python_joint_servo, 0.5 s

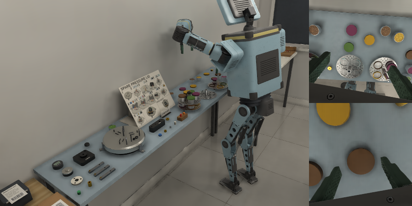R joints 91 38 -100 84 81 -69 23, 526 -230 42, 7 3 -100, 44 -90 1, 76. L joints 132 37 -108 94 -66 90 -119, 471 200 337, 0 0 -100, 14 -99 0, 110. Torso joints 503. Base. Camera -1194 1572 895, 77 -47 -43, -55 -83 -7
right.servo_j([1.589, 0.663, -1.745, 1.474, 1.415, -1.209, 0.399])
right.gripper.move(0.076)
left.servo_j([2.307, 0.642, -1.890, 1.639, -1.146, 1.569, -2.070])
left.gripper.move(0.110)
torso.move(0.503)
base.move(0.000, 0.000, 0.000)

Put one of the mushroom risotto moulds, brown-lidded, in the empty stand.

right.servo_j([1.558, 0.641, -1.779, 1.430, 1.406, -1.152, 0.381])
